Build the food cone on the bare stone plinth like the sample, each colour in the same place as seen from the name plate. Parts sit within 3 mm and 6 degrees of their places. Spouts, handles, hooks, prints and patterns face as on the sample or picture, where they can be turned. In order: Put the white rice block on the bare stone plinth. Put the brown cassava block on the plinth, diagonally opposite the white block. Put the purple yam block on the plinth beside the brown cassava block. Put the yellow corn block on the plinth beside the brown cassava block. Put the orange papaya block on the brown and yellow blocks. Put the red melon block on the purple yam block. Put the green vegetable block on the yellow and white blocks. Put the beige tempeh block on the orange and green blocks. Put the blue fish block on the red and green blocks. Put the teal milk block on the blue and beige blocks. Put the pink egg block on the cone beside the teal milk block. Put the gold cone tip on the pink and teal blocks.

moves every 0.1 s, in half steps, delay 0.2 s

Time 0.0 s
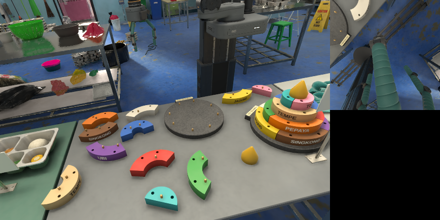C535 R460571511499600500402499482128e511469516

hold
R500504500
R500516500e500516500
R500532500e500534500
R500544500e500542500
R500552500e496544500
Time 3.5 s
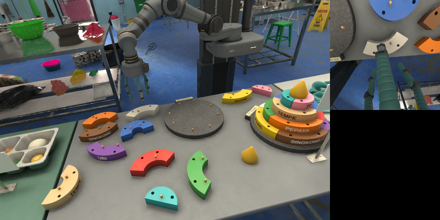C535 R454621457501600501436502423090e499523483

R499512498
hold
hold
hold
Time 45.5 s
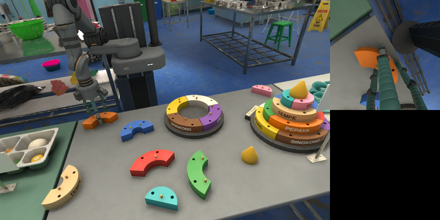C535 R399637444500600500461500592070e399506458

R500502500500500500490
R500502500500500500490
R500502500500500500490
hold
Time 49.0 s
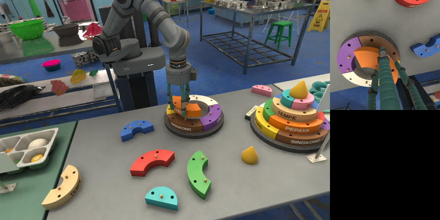C535 R505616418500600500426500433065e467506446

hold
hold
R497508499
R494516496498500501500
R495516498
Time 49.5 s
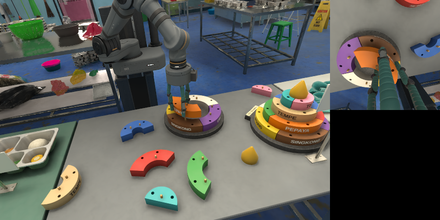C535 R505616418500600500426500433065e467506446

R497512499e499516498
R500512500e501516497
R500512500500498500500
R502512499
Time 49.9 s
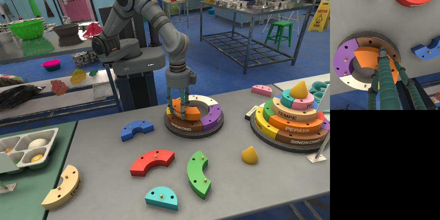C535 R504620418499600499426499433065e468509445

R502510499
hold
hold
R500502500500500500515
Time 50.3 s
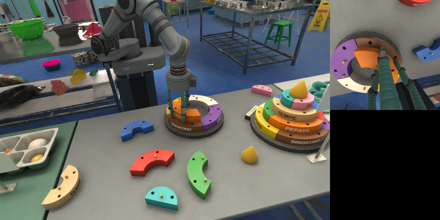C535 R504622418499600499427499432065e469511444

hold
hold
hold
hold
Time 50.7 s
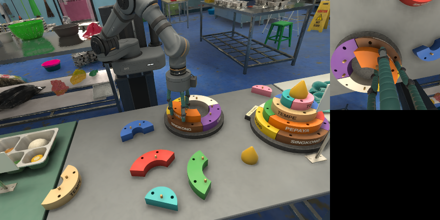C535 R504622418500600499427499432070e469511444

hold
hold
hold
R500490500
R500478500
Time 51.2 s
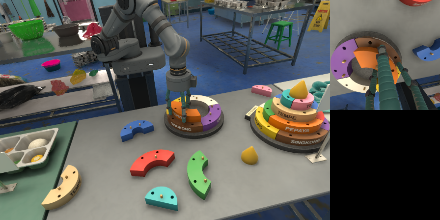C535 R504623418500600499427499432081e469511444

R500458500
R497444499500498500508
R494438490500496500500
R485446480501494502500
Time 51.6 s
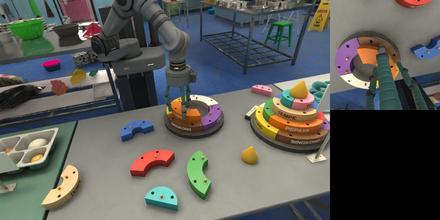C535 R504616418500600499427499432081e467508445

R475470461501494502500
R463494446502494499500
R452512431502494499500
R446522423500492500500
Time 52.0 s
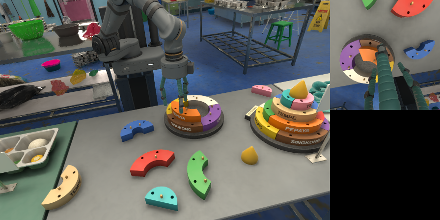C535 R500606412499600499430499429089e462503445

R446528423500492500500
R446530423500494500500
R446528421497494499500
R444528422497492499500
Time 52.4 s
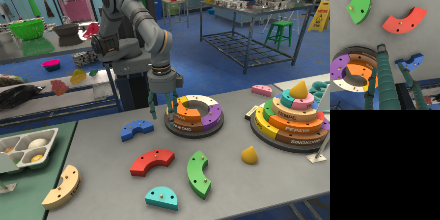C535 R488611395500600501434500425089e458507436

R445530425500494500500
R451532429500494500500
R463534442498494501500
R472534458
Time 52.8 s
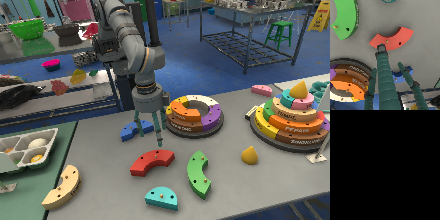C535 R476618378500600501438501422089e453515424

R485528478497498499500
R494520490
R498510496
R500504500
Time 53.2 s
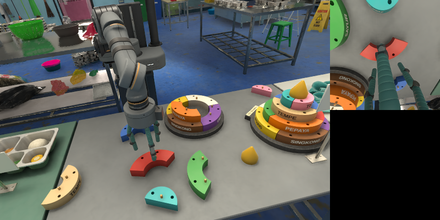C535 R471625370500600501440501420089e450522417

hold
hold
hold
R498520501
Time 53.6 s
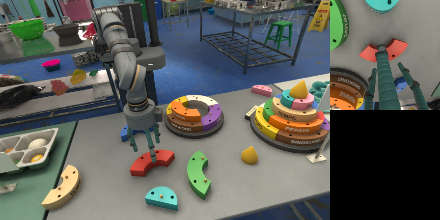C535 R471626370500600500440500420089e450523417

R496540502
R498548501
R500544500498500501460e503532492
R501530502498500501460
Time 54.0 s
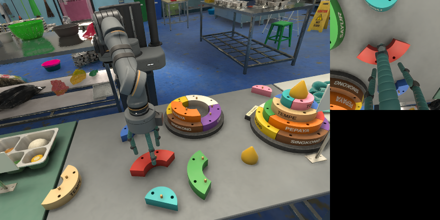C535 R470631370500600500440500420089e450525416

R501516502500500500460
R500508500500500500460
R501506497500500500460
R500504500500500500460
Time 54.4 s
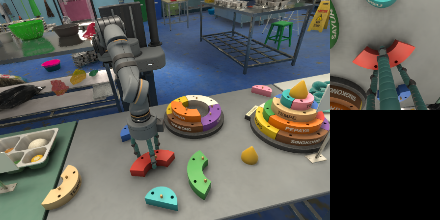C535 R470637371500600500440500420069e451530415

R500504500500500500490
R500504500500500500490
R500504500500500500490
hold
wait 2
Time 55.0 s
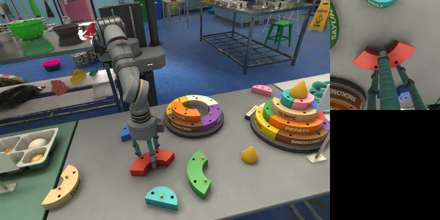C535 R470637370500600500440500420065e451530415

R501494502500502500500
R504482505500506500500
R515462511500516500500
R531450522500530500500
R547440535500544500500
R556436542501556502500
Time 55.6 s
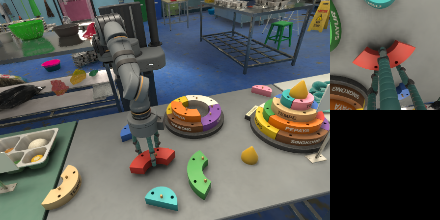C535 R472633372500600500435500424065e451527416

R561436548503562501500
R565438551502564499500
R566438550500566500500
R566440550501566502500
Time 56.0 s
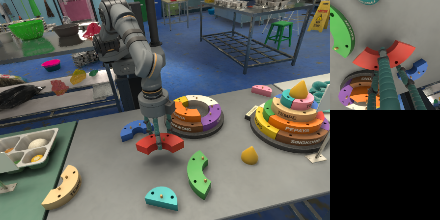C535 R483620380500600500410500455065e457517424

R566444550503566501500
R566448550500566500500e529482533
R570460553500566500500
R571474555500566500500
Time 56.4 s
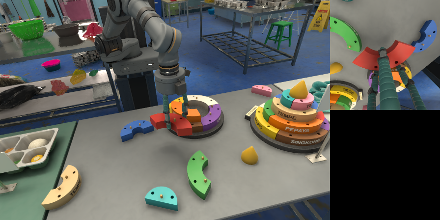C535 R498607392500600500400500504065e464509432

R576492559500566500500
R579508560500566500500
R580514562500566500500
R580514562500566500500
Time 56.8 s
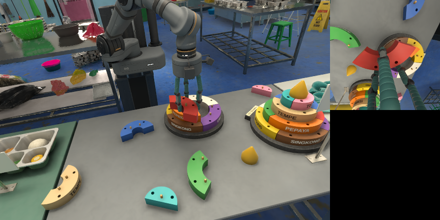C535 R514601404500600500415500552065e472507439

R578516558500564500500
R573522556500562500500
R558526545499550498500
R540526533499536498500
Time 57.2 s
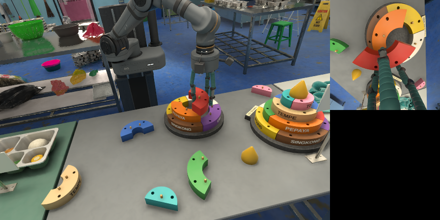C535 R532604417500600501451499587065e484510445

R522522517499520498500
R509518507500510500500
R503510501
R500504500
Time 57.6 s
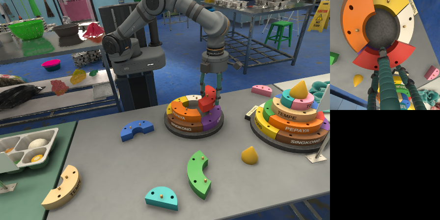C535 R541610425501600500477500597065e492514448

hold
hold
hold
R495510498
R492522497
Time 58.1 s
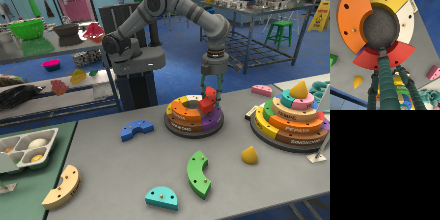C535 R542612425501600500479500598065e492515448

R491530499500502500500
R494530500
R496524502
R498516501
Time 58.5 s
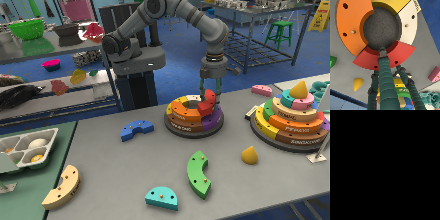C535 R541616425500600500480500598065e492517447

R498514501e497516499
R500514500e499516498
R500510500
R500508500
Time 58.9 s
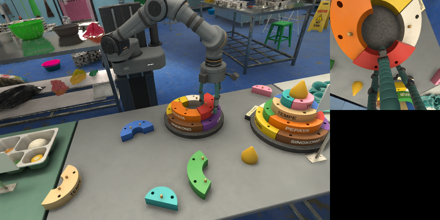C535 R540621425500600500480500598065e492520447

hold
hold
R500504500502500499514
hold
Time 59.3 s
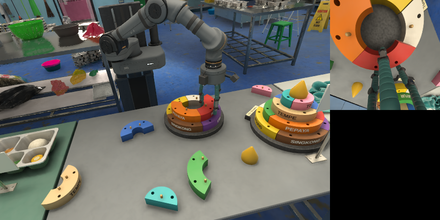C535 R540622425501600499480501598065e493521447

hold
hold
hold
hold
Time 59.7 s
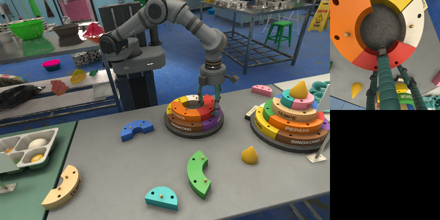C535 R540623425501600500480500598079e493521447

R500490500500498500500
R500476500500496500500
R500454500500488500500
R499438498500476500509
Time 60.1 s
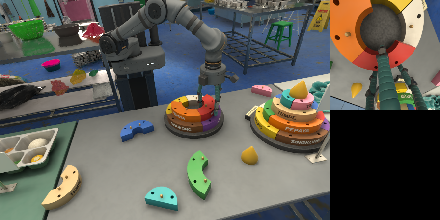C535 R540622425501600500479500598080e492521447

R496436491500460500500
R492440480501446502500
R486458467501438502500
R483476453500432500500
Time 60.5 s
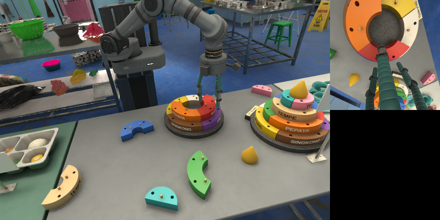C535 R540610424501600500461501592083e490514447

R476490443500432500500
R475496439500432500500
R474500437500432500500
R474500437500430500500
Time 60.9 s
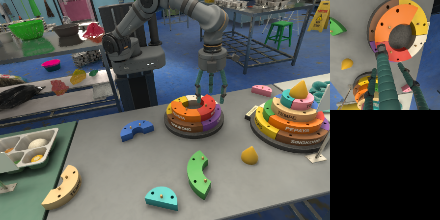C535 R536603415500600500422500563089e488512443

R473502435499430498500
R474504437499432498500
R474508437497430499500
R476514441498430501500e492528471
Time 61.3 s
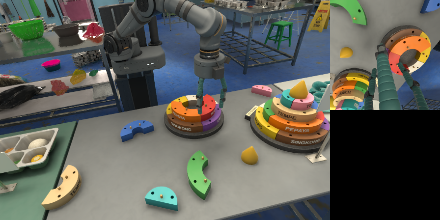C535 R530603401500600501401500515089e486514436

R476522441500430500500
R476528441500432500500
R476530441499432498500
R477530445497430499500
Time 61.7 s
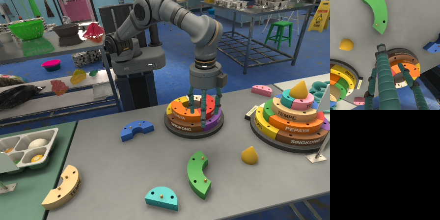C535 R524606387500600501407500463089e484520428

R476530443497430499500
R477530445499432498500
R477534445500434500500
R480536447497436499500
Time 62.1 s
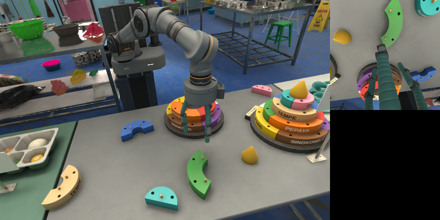C535 R519613375500600500439500421089e484527420

R484536457497448499500
R485534469498462501500
R492530482498478501500
R498522490500490500500
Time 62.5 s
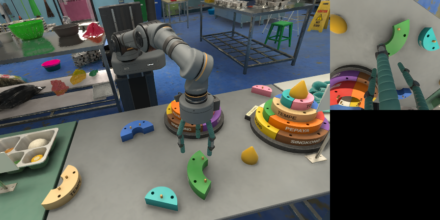C535 R514620364500600500480500402089e484538413

R500510496
R502504499
hold
hold
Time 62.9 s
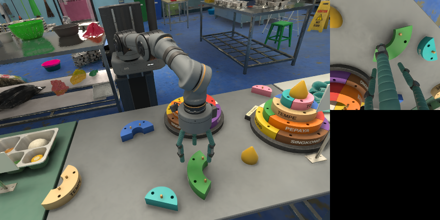C535 R513625361500600501491501400089e485544412

hold
R497520499497500499500
R497538499
R498546501
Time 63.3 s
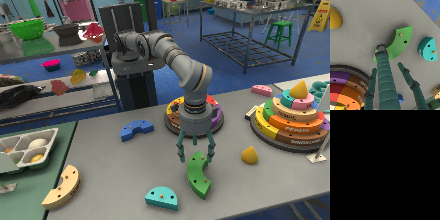C535 R513626361500600500491500400089e485544412

R502544499500500500460
R502532499500500500460
R500518500500500500460
R497508499500500500460
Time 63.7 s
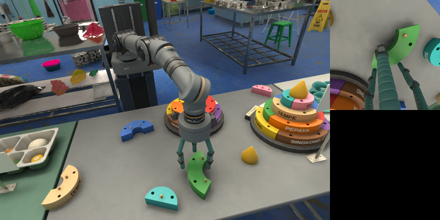C535 R513636361500600500491500400086e484548411

R499504498499500498460
R500502500500500500460
R500500500500500500490
R502500499500500500490
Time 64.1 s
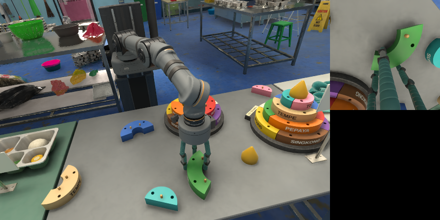C535 R512637361500600500491500400066e484550411

R502502499500500500490
hold
hold
R501492502
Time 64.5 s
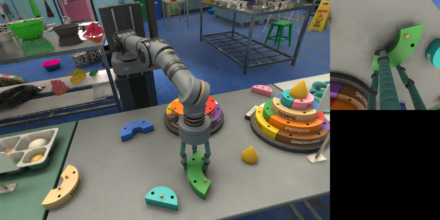C535 R513637361500600500491500400065e484550411

R501480508500502500500
R502460521498510501500e488458512
R505448539498518501500e486436523
R507438558500526500500e484420535
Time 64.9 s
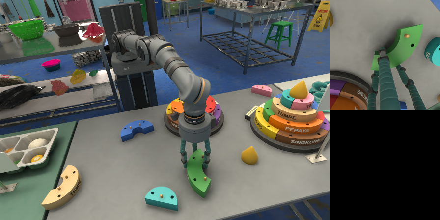C535 R513634362500600500489500401065e484547412

R511436573502532499500
R512438582502534499500
R512438586502536499500
R512438586503538501500
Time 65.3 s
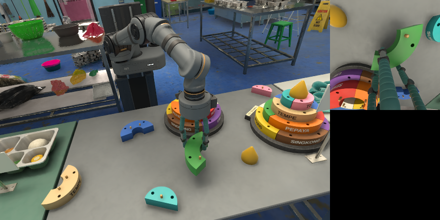C535 R515621376500600498469499405065e480531419

R514438587503538501500
R514442587501536502500
R512448586501536502500
R513460590502538499500
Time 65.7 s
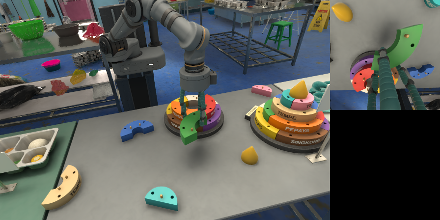C535 R518608395501600498443499418065e477516432

R515478593502538499500
R515494600501538502500
R515506600501538502500
R515512600500536500500
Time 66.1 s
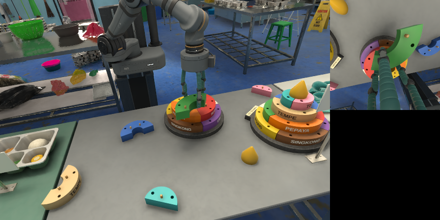C535 R521601415501600498422500437065e475506444

R515516600500536500500e501500549
R515518598502536499500e508502546
R513522594502536499500e512500545
R512524575500528500500e511506537
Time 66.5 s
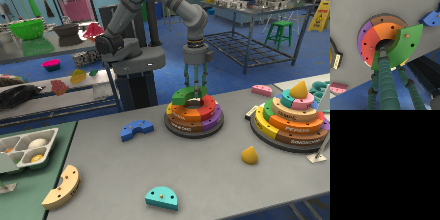C535 R524604437500600498408499461065e475503456

R508526555500520500500
R502524532502512499500
R501520513502506499500
R502512504
